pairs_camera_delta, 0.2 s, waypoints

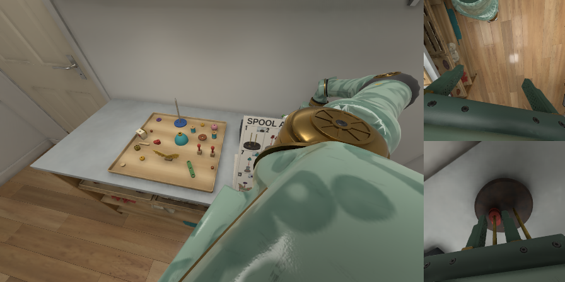R 476 -79 735, 0 67 74, 89 33 -30, 29. L -383 248 76, 0 67 74, -57 61 -55, 110. Base. Head -55 48. Camera 548, 0 -67 -74

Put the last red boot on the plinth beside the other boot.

R: position x=+0 y=-28 z=-32 | L: position x=+0 y=+0 z=+0 | base forward=+0 left=+0 turn_left=+0.0
